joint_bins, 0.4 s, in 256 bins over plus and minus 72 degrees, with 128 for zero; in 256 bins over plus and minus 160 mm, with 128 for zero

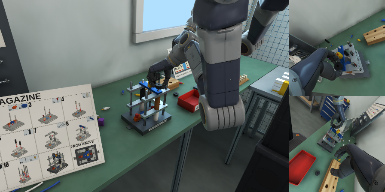R joints 53 40 -48 73 67 -101 -88, 457 -272 253, 0 1 -100, 2 100 1, 43, tips 15 18 124, 23 75 125, 6 76 125, -10 40 66, -22 39 59. L joints 62 -15 -104 99 -46 -81 57, 370 -8 212, 0 -1 -100, -95 -31 0, 23, tips 15 -27 125, 24 -65 126, 6 -65 125, -10 -43 56, -22 -42 51. Torso joints 808. Base. Camera -118 569 608, 60 -61 -52, -69 -72 5

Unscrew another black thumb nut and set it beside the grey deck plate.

124 122 127 139 125 130 138 114 128 128 128 128 128 128 128 128 128 128 128 128 128 128 128 133 121 126 127 120 124 131 22 128 129 129 128 127 127 128 127 128 128 128 128 128 128 128 128 128 128 128
